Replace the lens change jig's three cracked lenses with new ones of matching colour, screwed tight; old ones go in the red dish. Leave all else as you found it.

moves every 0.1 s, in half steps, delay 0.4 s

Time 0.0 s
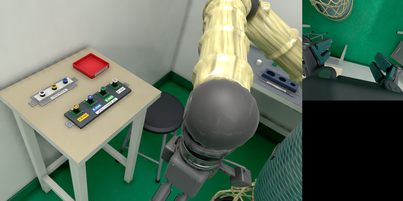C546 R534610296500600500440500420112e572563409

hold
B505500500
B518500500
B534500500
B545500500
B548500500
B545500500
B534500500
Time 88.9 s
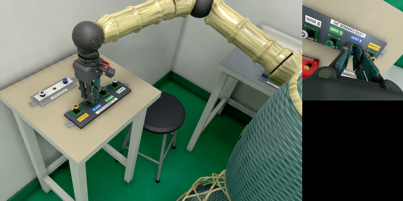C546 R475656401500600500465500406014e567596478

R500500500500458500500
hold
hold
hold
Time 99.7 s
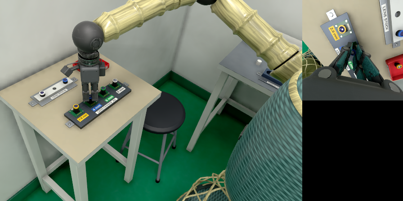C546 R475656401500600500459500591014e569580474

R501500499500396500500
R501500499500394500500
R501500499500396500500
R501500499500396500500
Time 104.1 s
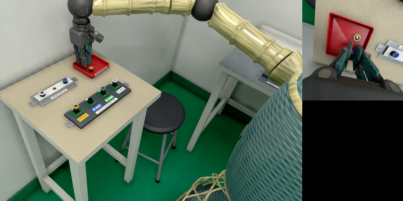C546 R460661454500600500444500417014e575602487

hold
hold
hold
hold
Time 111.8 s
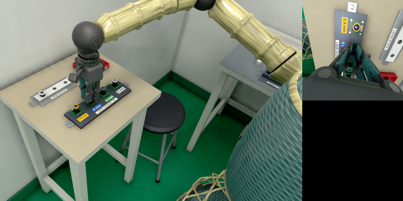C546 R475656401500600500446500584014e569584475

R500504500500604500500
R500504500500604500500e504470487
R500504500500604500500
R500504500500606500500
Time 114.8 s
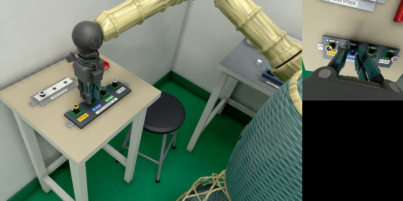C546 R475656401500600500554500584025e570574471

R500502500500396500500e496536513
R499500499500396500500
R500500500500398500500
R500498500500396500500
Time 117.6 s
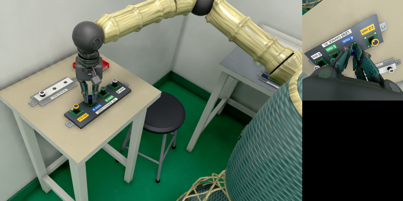C546 R475656401500600500400500504014e568590477

R500500500500604500500
R500500500500604500500
R501500501500604500500
R500500500500602500500
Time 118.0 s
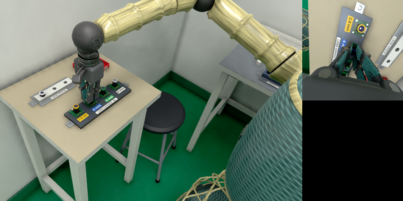C546 R475656401500600501432500573014e568585475

R500500500500602500500
R500500500500604500500e504474490
R500500500500604500500
R500500500500604500500
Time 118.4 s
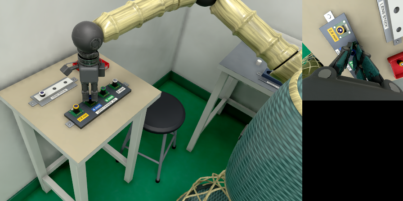C546 R475656401500600500503500600014e569579473

R500500500500604500500
R500500500500604500500
R500500500500604500500
R500500500500604500500
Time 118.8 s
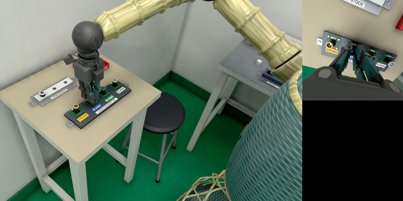C546 R475656401500600500573500569014e570572470

R500500500501600499500
R500500500501588499500e503470477
R500500500500570500500
R500500500500540500500
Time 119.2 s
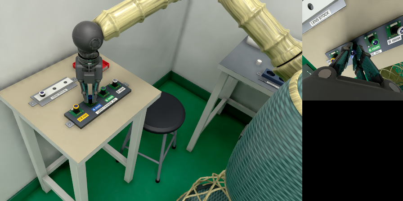C546 R475656401500600500600500497014e571564465

hold
hold
R500500500500472500511
R500500500500440500500
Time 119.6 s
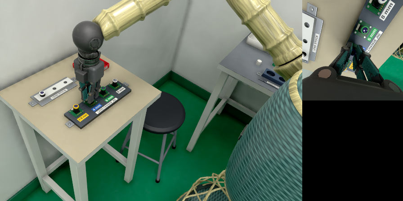C546 R475656401500600500586500449013e571559461

R501500501500418500500
R500500500500404500500
R500500500501398501500
R500502500500396500500
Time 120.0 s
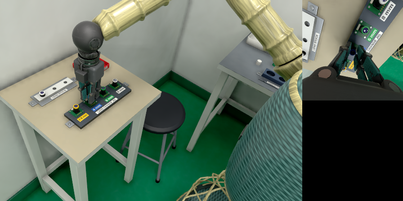C546 R475656401500600500595500468025e571561463

R500500500500396500500
R500500500500398500500
R500500500500396500500
R500500500500396500500
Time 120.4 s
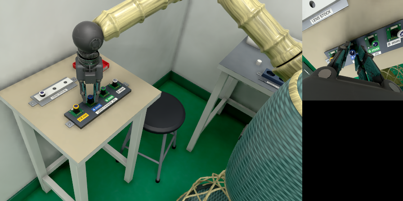C546 R475656401500600500591500541025e570569468

R499500499500396500500
R501500499500396500500e497534514
R501500499500398500500
R500500500500398500500
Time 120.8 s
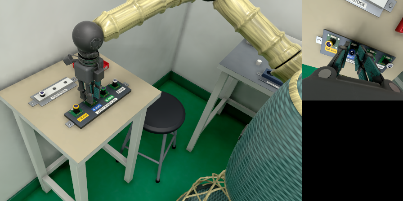C546 R475656402500600500536500593025e570576472

R500500500500396500500
R500500500500396500500
R500500500500396500500
R501500499500396500500e497530509
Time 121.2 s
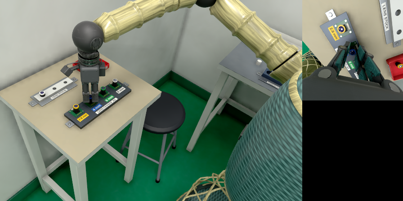C546 R475656402500600500461500592025e569583475

R500500500500396500500
R500500500500396500500
R499500499500396500500
R500500497500396500500
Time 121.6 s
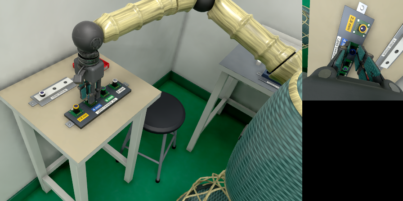C546 R475656401500600500404500528025e568589476

R501500499500396500500
R500500500500396500500
R500500500500396500500e499522504
R500500500500400500500
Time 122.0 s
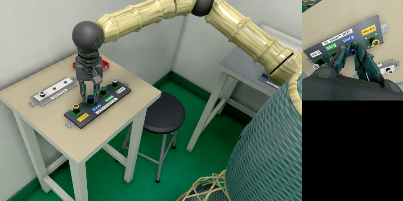C546 R475656401500600500412500452025e568593477

R500500500500412500500
R499498499500434500485
R500500497500488500500
R500500500500542500500e500498500
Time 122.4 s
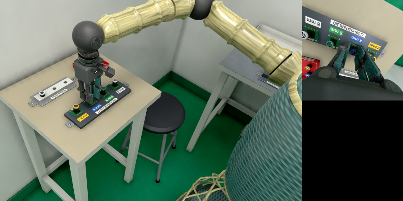C546 R475656402500600500462500408025e567598478

R501500501500578500500
R501500501500598500500
R500500500500604500495
R500500500501604499500e501482496
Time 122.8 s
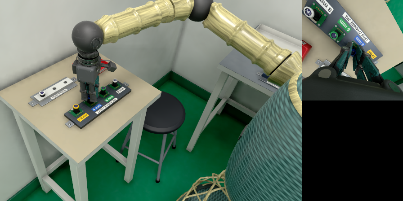C546 R475656401500600500474500403014e567598478

R500500500501604499500
R500500500500604500500
R501500501500604500500
R501500501500604500500e501482496
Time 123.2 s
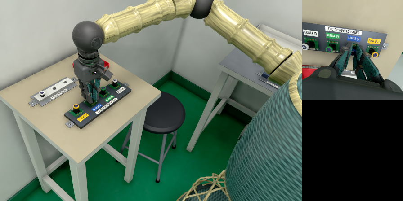C546 R475656401500600500415500447014e568595478

R500500500501604499500
R500500500501604499500
R500500500500602500500
R501500501500602500500
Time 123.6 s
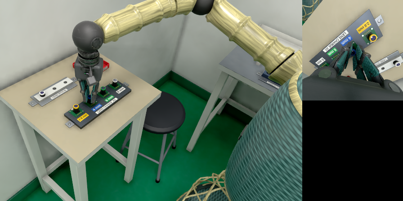C546 R475656401500600500403500523014e568590477

R501500501500604500500
R500500500500606500500e503474491
R500500500500606500500
R500500500500604500500
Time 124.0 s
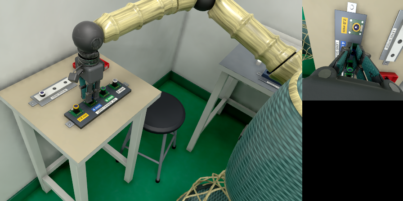C546 R475656401500600500446500584014e569584475

R500500500500602500500
R500500500500602500500
R500502500500604500500e503472486
R500502500500604500500
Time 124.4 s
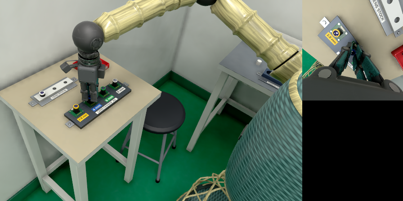C546 R475656401500600500522500597014e569578473

R500502500500604500500
R501502501500604500500
R501502501500604500500
R500502500500600500500
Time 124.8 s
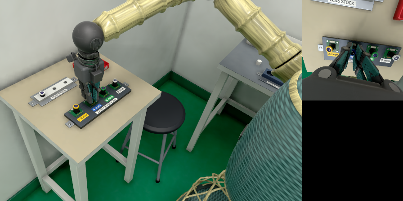C546 R475656401500600500584500554014e570571469

R500502500500588500500
R500502500500570500500
R501502501500540500500
R501502501500514500500
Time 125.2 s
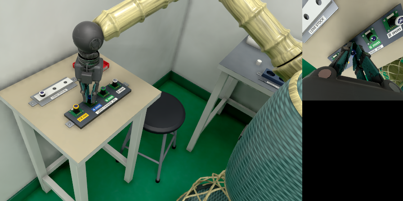C546 R475656401500600500596500471014e571563464

hold
hold
R500500500500500500500
hold
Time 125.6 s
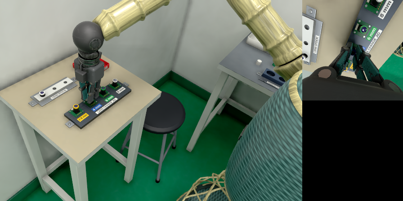C546 R475656401500600500586500448013e571559461

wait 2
R500500500500470500511
R500500500501440499500
R500500500500416500500
R500500500500402500500
R500500500500398500500
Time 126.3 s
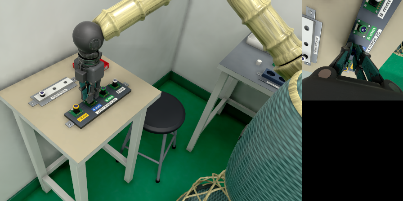C546 R475656401500600500592500461022e571559462

R500500500500398500500
R499500499500396500500
R500500500500396500500
R500500500500396500500
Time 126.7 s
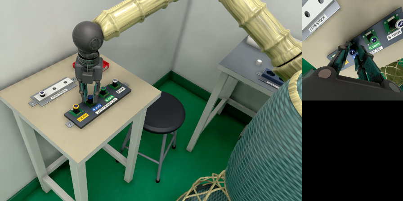C546 R475656402500600500598500522025e570567467

R501500499500396500500
R501500499500396500500
R500502500500396500500e496538516
R500500500500396500500
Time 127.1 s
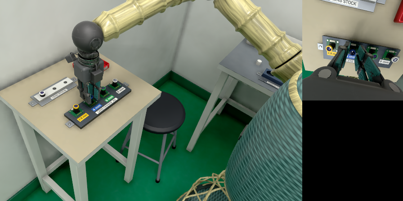C546 R475656402500600500553500585025e570575471

R500500500500398500500
R501500499500396500500
R500500500500396500500
R500500500500396500500
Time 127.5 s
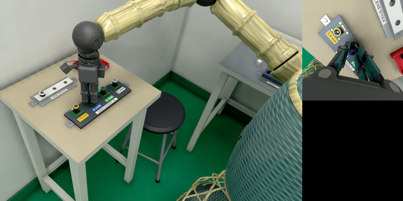C546 R475656401500600500478500598025e569582474

R500500500500396500500
R500500500500396500500e497526506
R499500499500396500500
R499500499500398500500
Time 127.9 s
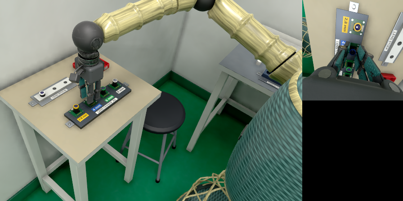C546 R475656401500600500411500545025e568587476

R500498497500398500500
R501500499500396500500
R501502501500396500500e497526506
R500500500500396500500
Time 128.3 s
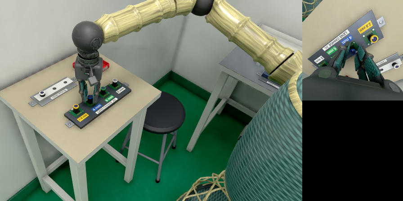C546 R475656401500600500402500479025e568592477

R500500500500398500500
R500500497500410500500
R500500500501434501485
R500500500501488501500
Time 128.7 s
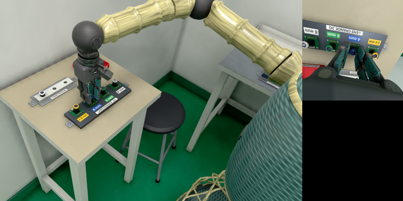C546 R475656402500600500445500416025e567597478

R500500500500542500500
R500500500500580500500e501492499
R500500500500598500500
R500500500500604500495
